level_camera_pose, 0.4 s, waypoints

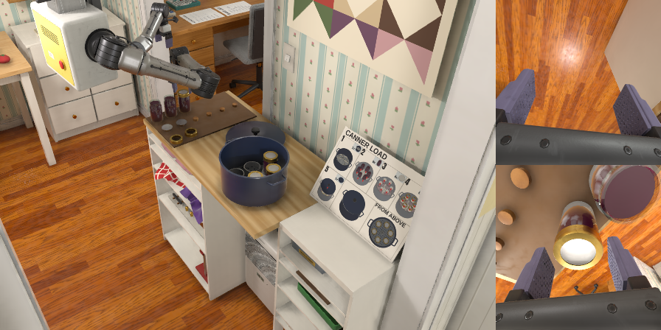R -310 1116 2015, 0 100 0, -99 0 14, 64. L -452 1059 2428, 0 100 0, 66 0 -76, 94. Base. Camera 2083, 0 62 79, 100 0 0
R422779754500600500401500514064 L387765857500600500566500424094 B500500500

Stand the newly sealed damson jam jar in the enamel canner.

R422779754500600500406500467064
